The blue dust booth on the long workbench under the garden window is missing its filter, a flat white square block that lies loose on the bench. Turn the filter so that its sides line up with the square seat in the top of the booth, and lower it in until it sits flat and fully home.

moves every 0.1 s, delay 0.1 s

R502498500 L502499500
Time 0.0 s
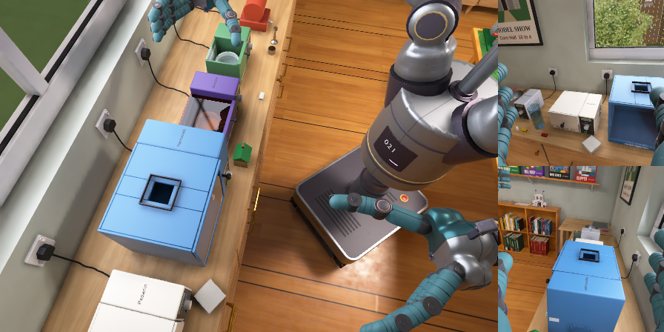C563 R463659438490507401401490509202t500381732i537616735m500616735r463616735e558583507 L555649276401507487487511599202t500620732i537383734m500383734r463383734e693548312

R502498500 Li500497499r500497499
Li500483493r500483493
L502498499i500472487r500472487
Li500464478r500464478
Li500474482r500474482
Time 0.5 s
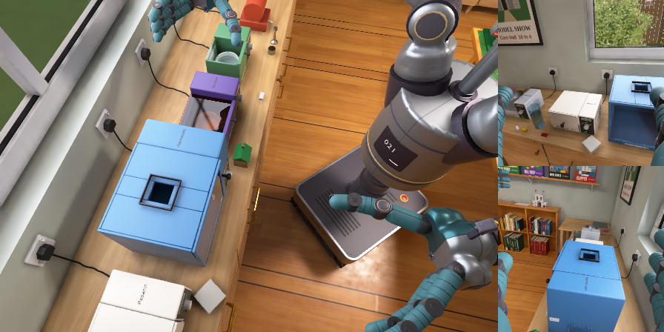C563 R463659438490507401401490509202t500381732i537616735m500616735r463616735e558583507 L555649276401507486487511599202t500620732i537360725m500383734r463360725e693548312

Li500481485r500481485
hold
hold
L501500500t500499500i500499499m500501500r500499499
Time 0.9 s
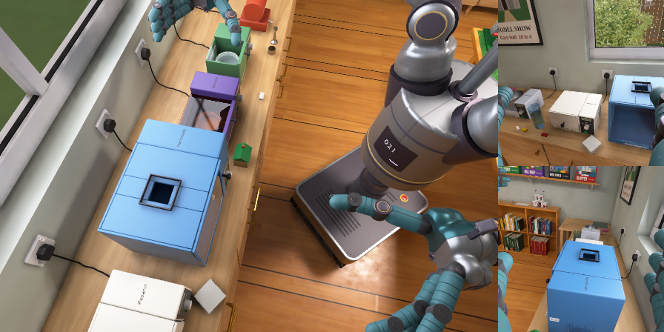C563 R463659438490507401401490509202t500381732i537616735m500616735r463616735e558583507 L555649276401507486487511599202t500620732i537337707m500383734r463337707e693548312

L496509499500501499500t500494500m500506500
L489520497500502498500t500489500m500512500
L482532495500503496500t500489500m500512500
L477540493500503495500t500491500m500511500
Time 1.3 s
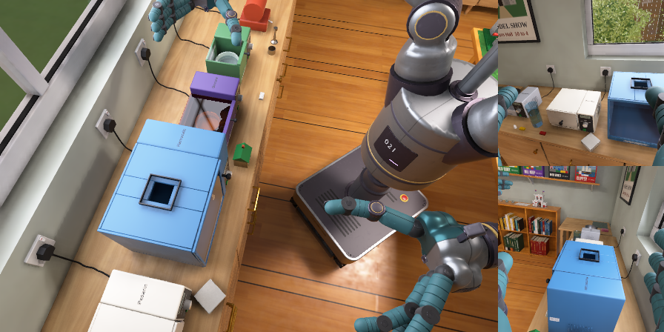C563 R463659439490507401401490509202t500381732i537616735m500616735r463616735e558583507 L552655276401509488490511599189t500611732i537336706m500393735r463336706e690550309

L475545493500504493500t500493500m500511500
L474548494500504492500t500494500m500511500
L474547493499504491500t500494499m500511499
L474547494499504490500t500493499m500511500
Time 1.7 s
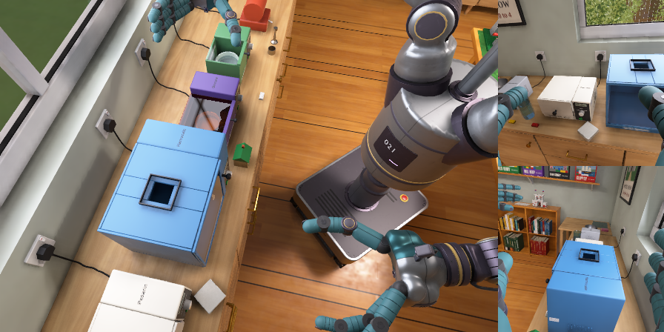C563 R463659438490507401401490509202t500381732i537616735m500616735r463616735e558583507 L541674273402518495497512599166t500602733i537336706m500408735r463336706e676559298

L473547493499505490500t500492499m500512500
L473547493499505489500t500491500m500513500
L473548492499505489500t500491500m500512500e464524489
L473547492499505488500t500491500m500511500
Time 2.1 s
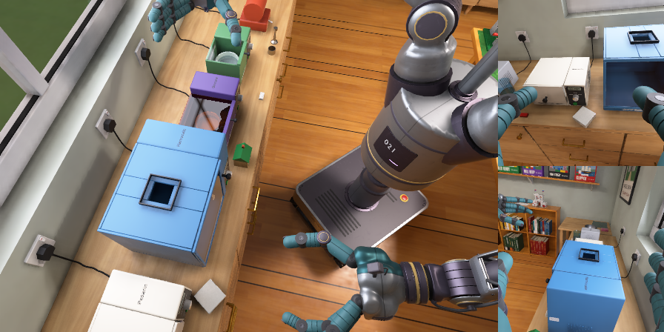C563 R463659438490507401401490509202t500381732i537616735m500616735r463616735e558583507 L529695270405531503508512599141t500592732i537336706m500423734r463336706e663570289

L473547492499505488500t500491500m500505500
L472546491499504488500t500490500m500504500
L473546492498504488500t500489500
L472546492498505489500t500489500
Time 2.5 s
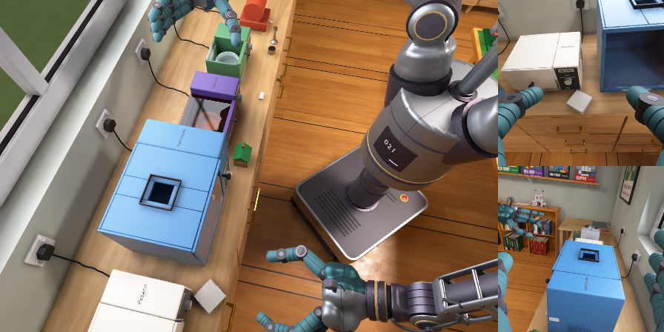C563 R463659438490507401401490509202t500381732i537616735m500616735r463616735e558583507 L517716267412545512519510598123t500582732i537336706m500431734r463336706e649581285

L472546492498505489500t500501500m500502500e458534501
L472547492498504489500t500496500i500504504m500512499r500504504
L471546493498504490500t500501500i500499500m500501500r500499500
L471546492498503490500t500496500i500499499r500499499
